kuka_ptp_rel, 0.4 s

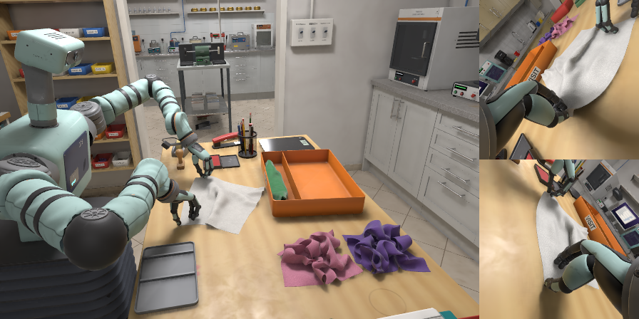R joints 81 68 -74 138 -148 73 -139, 404 -100 923, -1 -1 -100, 80 60 -2, 30, tips 13 18 105, 18 60 105, 3 60 105. L joints 98 73 -91 128 74 -55 74, 465 130 943, 1 -1 -100, -84 54 -1, 0, tips 13 -33 103, 17 -45 104, 3 -46 104. Torso joints 214. Base. Camera 476 -868 1448, 11 90 -41, 99 -13 -3

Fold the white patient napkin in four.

R: PTP_REL {A1 -0.29, A2 -0.18, A3 -0.20, A4 -0.21, A5 -0.38, A6 -0.18, A7 0.06}
R: GRIP(21.2)
R: SET_thumb({thumb_x 0.0, thumb_y 5.6, thumb_z 0.0})
R: SET_index({index_x -0.2, index_y -4.1, index_z -0.2})
R: SET_middle({middle_x 0.0, middle_y -4.6, middle_z -0.2})
L: PTP_REL {A1 0.00, A2 -0.04, A3 -0.01, A4 -0.12, A5 0.07, A6 0.05, A7 -0.11}
